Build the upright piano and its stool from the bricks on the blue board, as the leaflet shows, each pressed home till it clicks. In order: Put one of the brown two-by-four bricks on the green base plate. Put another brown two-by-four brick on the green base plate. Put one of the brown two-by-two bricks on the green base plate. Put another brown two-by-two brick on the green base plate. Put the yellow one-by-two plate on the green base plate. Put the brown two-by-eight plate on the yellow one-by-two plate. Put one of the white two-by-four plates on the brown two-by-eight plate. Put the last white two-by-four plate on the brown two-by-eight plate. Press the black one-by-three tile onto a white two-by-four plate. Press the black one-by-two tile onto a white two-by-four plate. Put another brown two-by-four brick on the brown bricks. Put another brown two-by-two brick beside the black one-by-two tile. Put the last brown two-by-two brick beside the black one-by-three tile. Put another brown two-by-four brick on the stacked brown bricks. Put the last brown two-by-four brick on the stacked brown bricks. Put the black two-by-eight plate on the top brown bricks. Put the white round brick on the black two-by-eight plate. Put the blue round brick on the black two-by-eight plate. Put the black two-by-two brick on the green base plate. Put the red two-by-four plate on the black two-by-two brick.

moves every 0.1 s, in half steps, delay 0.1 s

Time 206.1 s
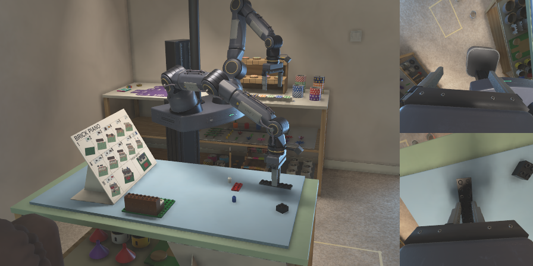C518 R572672597500600499454499411025e514576639 L595607745500600500423500436110e559505800

R380468470502496500500
R376476467
R374480467500496500500
R374482469500496500500
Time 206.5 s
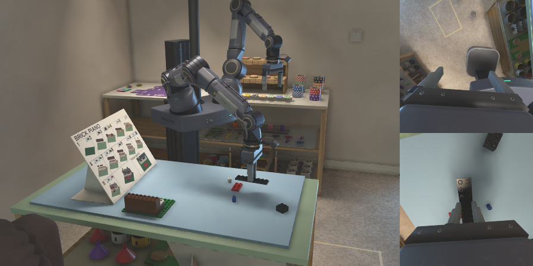C518 R544662590500600500456500410025e495561634 L595607745500600500423500436110e559505800

R374482469500496500500
R376482469
R378482468500498500500
R372480466500496502500
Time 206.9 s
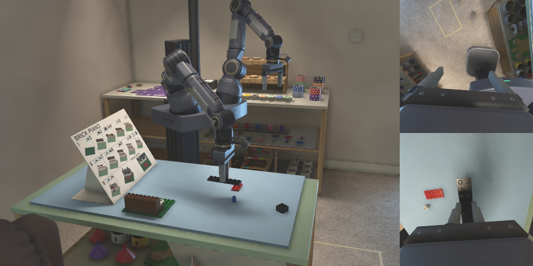C518 R517659583501600500459500409025e477555633 L595607745500600500423500436110e559505800

R374482469
R376482467500496500500
R376482467e430506507
R376482467498498500500
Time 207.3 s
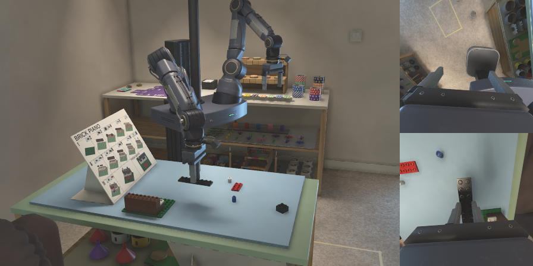C518 R490655575500600500461500408025e462553634 L595607745500600500423500436110e559505800

R376484469498496501500
R376488469
R380496470500498500500
R395512474500498500500
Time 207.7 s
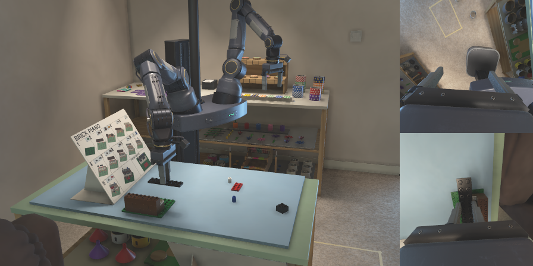C518 R463652568500600499463499407025e449556636 L595607745500600500423500436110e559505800

R420526480
R453534488500498502500
R482532498
R498518501
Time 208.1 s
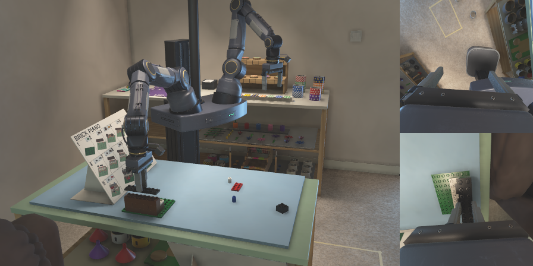C518 R445657563500600500465500406025e443566634 L595607745500600500423500436110e560505800

R500504502
hold
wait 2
R501496502
R503496503
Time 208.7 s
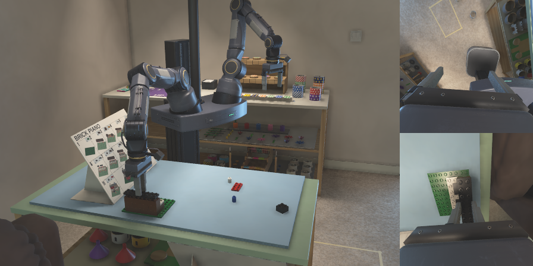C518 R445660563500600500465500406025e443568634 L595607745500600500423500436110e560505800

hold
hold
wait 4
R500502502
R500506502
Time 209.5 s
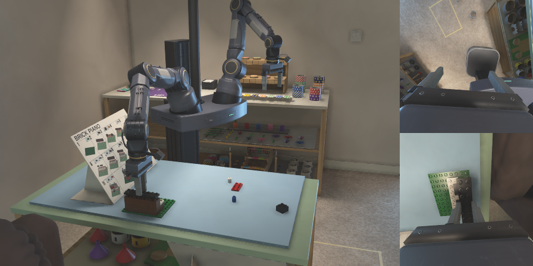C518 R445660563500600500465500406025e444567634 L595607745500600500423500436110e560505800

R500506502
R500504502
hold
hold
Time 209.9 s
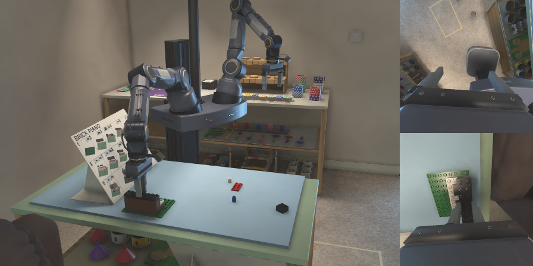C518 R445661563500600500465500406025e444569634 L595607745500600500423500436110e560505800

R501500502500498500500
hold
hold
R501512502
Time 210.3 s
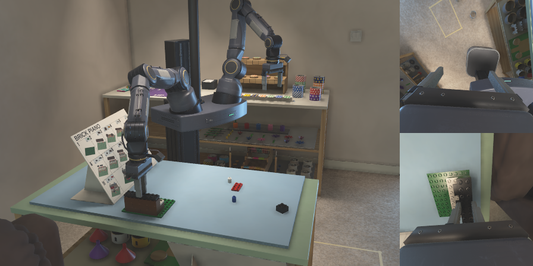C518 R445662563500600500466500406025e444569633 L595607745500600500423500436110e560505800

R501522502
R501528502
R501534502
hold
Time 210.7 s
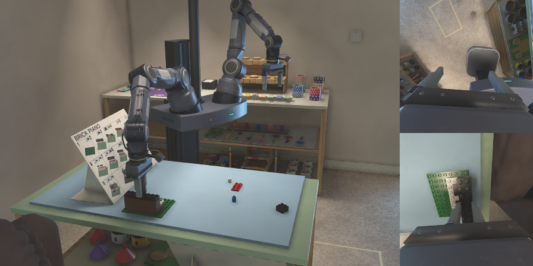C518 R445662563500600499466499406025e444570633 L595607746500600500423500436110e560504800

R501534502
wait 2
R501542502
R501548502
R501550502
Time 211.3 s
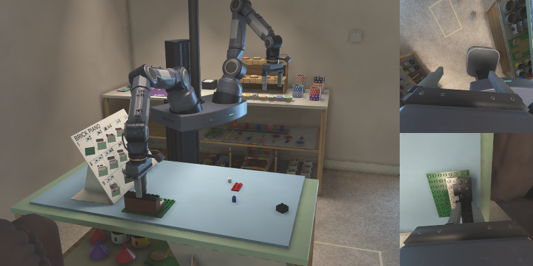C518 R445662563500600499466499406025e444570633 L595607746500600500423500436110e560505800

R501548502
hold
hold
R501524502500500498510
R501502502500500498506
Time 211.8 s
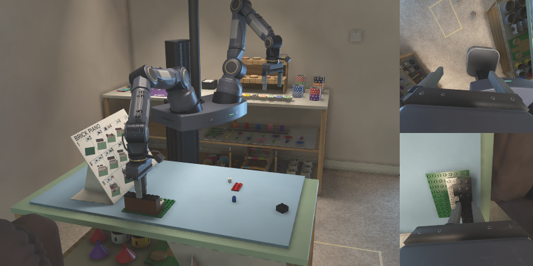C518 R445663563500600499466499406025e444571633 L595607746500600500423500436110e560505800

R501498502
hold
hold
R500498502
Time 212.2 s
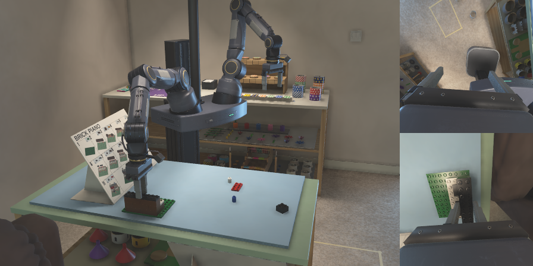C518 R445663562500600500466500406031e444569633 L595607745500600500423500436110e559505800

hold
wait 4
R499498504
hold
hold
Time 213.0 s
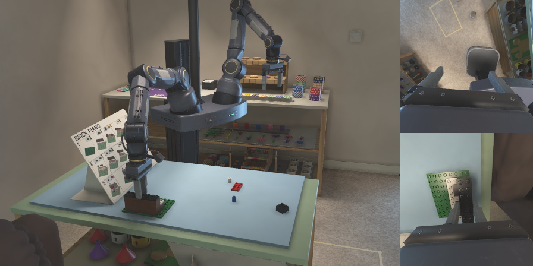C518 R445663563501600499466500406031e443569633 L595607745500600500423500436110e559505800

hold
R505476505
R514452512500502500500
R544446531500506500500
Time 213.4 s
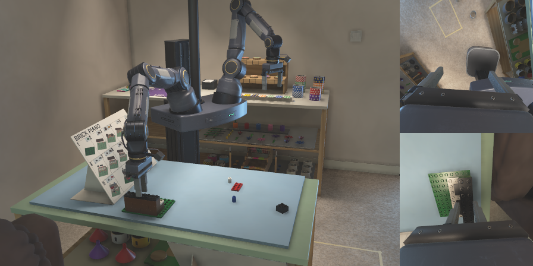C518 R446659563501600499465500406031e443568634 L595607745500600500423500436110e559505800

R573458553500508500497e509424523
R595476567500510500500e518430521
R602494572502510500500e529444515
R603508575502510500500e537456509
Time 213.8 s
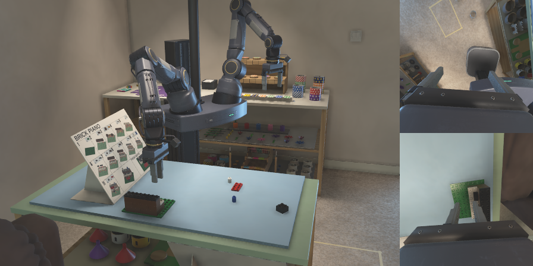C518 R462652575500600499459499409031e445552638 L595607745500600500423500436110e559505800

R601512574500510500500
R605514575500512498500
R603512575500512500500
R605514575502510500500
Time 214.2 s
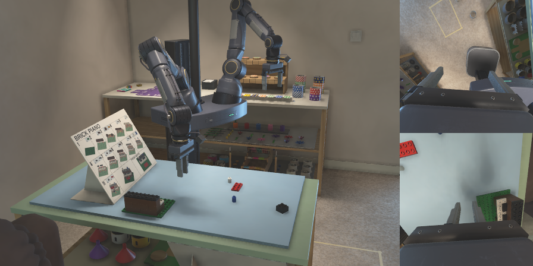C518 R484655590500600499452499412028e454543640 L595607745500600500423500436110e559505800

R604514573502510500500
R602514572500510500500
R603516575500510498500
R600522572500510498500
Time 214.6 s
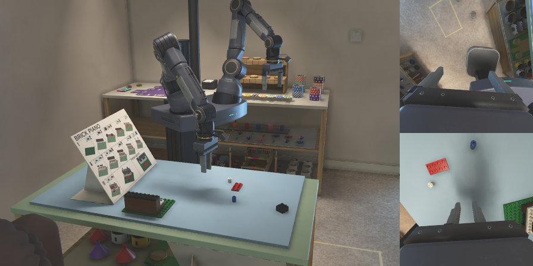C518 R507659606500600499446499416028e469540640 L595607745500600500423500436110e559505800

R595530567500510500500e577514498
R581540557500510500500
R557546543500508500500
R533542525
